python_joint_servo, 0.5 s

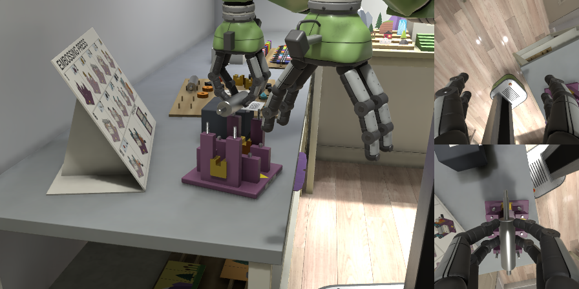R joints -40 15 40 55 116 150 6, 458 105 968, -3 -7 -100, -88 48 -1, 20, tips 18 -17 145, 18 18 145, -18 21 147, -18 -18 145. L joints 41 -20 81 55 115 154 -150, 384 458 1018, 0 0 -100, 72 -70 0, 126, tips 18 74 147, 18 -74 147, -18 -74 147, -18 74 147. Torso joints 798. Base. Camera 548 1036 1229, -5 -93 -36, -100 5 0
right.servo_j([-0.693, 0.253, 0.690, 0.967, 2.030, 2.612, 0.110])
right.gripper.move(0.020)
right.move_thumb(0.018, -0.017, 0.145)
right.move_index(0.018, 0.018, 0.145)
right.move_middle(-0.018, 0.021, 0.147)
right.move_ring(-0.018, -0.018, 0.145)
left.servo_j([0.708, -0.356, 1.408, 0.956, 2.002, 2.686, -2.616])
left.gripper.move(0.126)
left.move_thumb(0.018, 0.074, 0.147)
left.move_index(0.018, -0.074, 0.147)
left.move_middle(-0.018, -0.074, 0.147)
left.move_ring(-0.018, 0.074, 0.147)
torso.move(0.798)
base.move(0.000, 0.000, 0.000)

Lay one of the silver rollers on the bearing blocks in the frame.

right.servo_j([-0.689, 0.295, 0.563, 0.989, 2.118, 2.503, 0.201])
right.gripper.move(0.004)
right.move_thumb(0.018, 0.007, 0.133)
right.move_index(0.018, -0.013, 0.130)
right.move_middle(-0.018, -0.020, 0.122)
right.move_ring(-0.018, 0.017, 0.126)
left.servo_j([0.708, -0.357, 1.408, 0.958, 2.003, 2.686, -2.616])
